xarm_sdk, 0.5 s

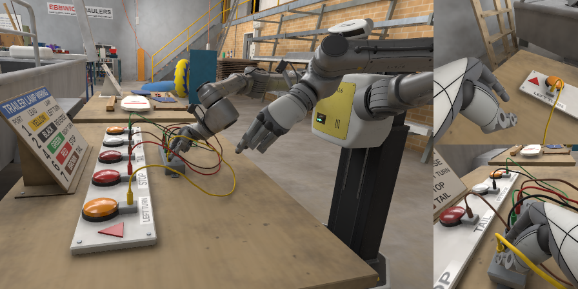R 783 83 58, 61 2 -79, 1 -100 -2, 0, tips 17 38 134, 18 63 135, 7 47 70, -11 45 63. L 670 419 189, 45 -39 -80, -65 -76 0, 13, tips 15 -30 135, 16 -71 135, 7 -47 80, -11 -43 71. Base. Camera 909 984 370, -29 -91 -29, -96 28 5
right.set_servo_cartesian([783.0, 82.7, 58.5, -178.8, -37.4, -0.4])
right.set_gripper_position(2)
right.move_thumb(16.6, 38.4, 134.0)
right.move_index(17.7, 62.7, 135.2)
right.move_middle(6.8, 47.0, 70.5)
right.move_ring(-11.1, 44.6, 63.2)
left.set_servo_cartesian([669.7, 418.9, 188.9, 179.9, -36.7, -40.5])
left.set_gripper_position(104)
left.move_thumb(15.2, -30.3, 134.7)
left.move_index(16.4, -71.2, 135.4)
left.move_middle(7.0, -47.2, 80.3)
left.move_ring(-10.6, -43.4, 71.3)
base.move(0.0, 0.0, 0.0)

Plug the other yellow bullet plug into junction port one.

right.set_servo_cartesian([764.9, 81.5, 90.8, -178.9, -36.8, -0.3])
right.set_gripper_position(115)
right.move_thumb(15.4, 30.2, 134.1)
right.move_index(15.4, 73.1, 135.8)
right.move_middle(6.9, 47.5, 76.8)
right.move_ring(-11.1, 43.6, 71.3)
left.set_gripper_position(103)
left.move_index(16.1, -71.0, 135.3)
left.move_middle(6.9, -47.4, 80.4)
left.move_ring(-10.7, -43.8, 71.4)
